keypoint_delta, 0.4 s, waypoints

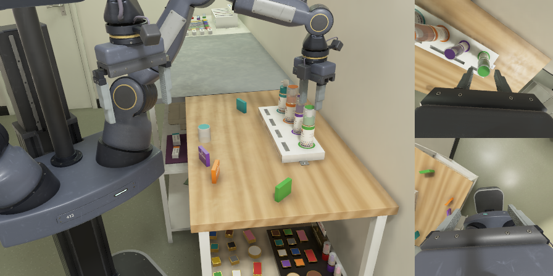R -140 254 603, 0 100 0, -77 0 -64, 110. L 269 399 915, 0 100 0, 48 0 -88, 49. Base. Camera 564, -3 48 88, 100 5 0

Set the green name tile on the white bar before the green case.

R500500500500500500500500500 L458488432485500470540500529 B500500500
